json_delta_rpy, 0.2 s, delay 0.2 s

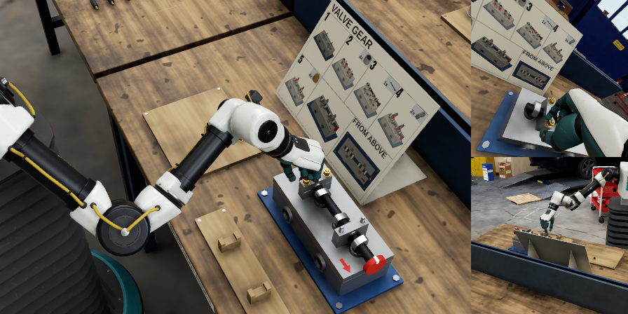R 498 -519 140, 0 0 -100, 88 -48 0, 8, tips 15 30 125, 15 63 126, 6 43 74, -10 40 66, -22 40 59. Base. Camera -161 -1059 1197, 43 48 -76, 75 -66 0

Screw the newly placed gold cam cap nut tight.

{"arm": {"position": {"x": 9.0, "y": 11.3, "z": -0.2}, "rotation": {"roll": -2.2, "pitch": -3.9, "yaw": 0.2}}, "base": {"forward": -0.1, "left": -0.3, "turn_left": -0.1}}
